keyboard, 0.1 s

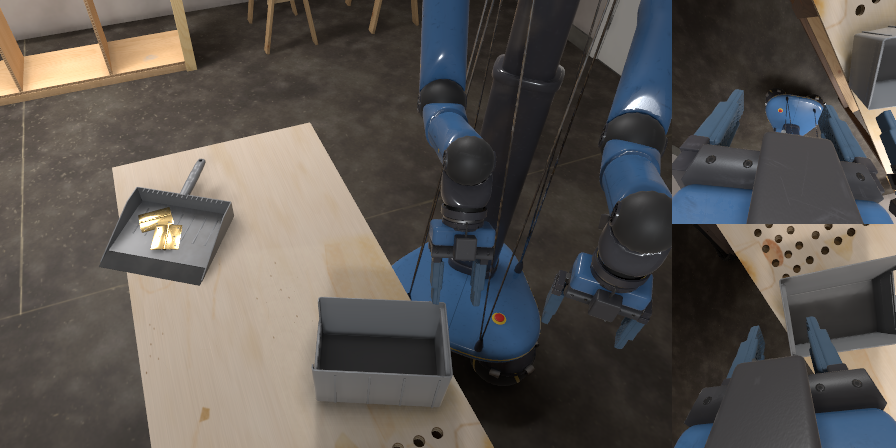R 193 729 513, -3 87 -50, -100 0 6, 54. L 367 693 435, 0 100 0, -91 0 41, 94. Camera 950, 0 73 68, 100 0 0

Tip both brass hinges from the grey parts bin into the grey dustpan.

esc
